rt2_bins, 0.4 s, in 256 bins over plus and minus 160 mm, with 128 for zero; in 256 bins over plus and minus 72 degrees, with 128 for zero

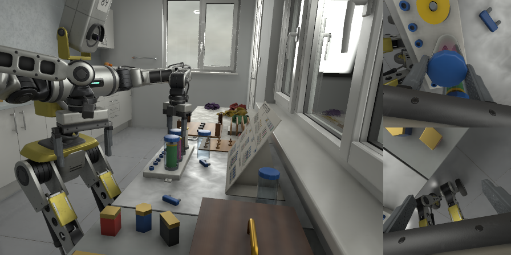R 361 -240 181, 0 0 -100, -30 -95 0, 110. L 351 210 144, 0 0 -100, 99 -10 0, 59. Base. Camera 895 -660 420, -46 85 -24, 87 49 3

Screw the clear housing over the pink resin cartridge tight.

0 128 128 128 128 128 128 0 128 128 128 128 128 45 142 128 128 128
